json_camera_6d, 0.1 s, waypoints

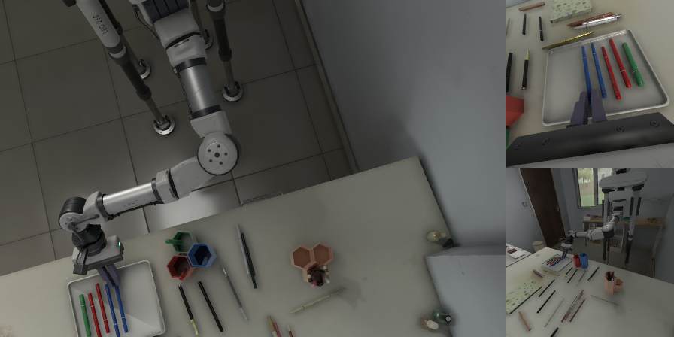R -354 286 1203, 23 81 54, -96 29 -3, 8. Camera 1258, -1 -19 -98
{"arm": {"position": [-0.354, 0.286, 1.203], "rotation": [0.185, 0.513, -0.838, -0.956, 0.291, -0.033], "gripper": 0.008}}

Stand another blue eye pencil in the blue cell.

{"arm": {"position": [-0.342, 0.274, 1.158], "rotation": [-0.110, 0.577, -0.809, -0.970, 0.117, 0.215], "gripper": 0.000}}
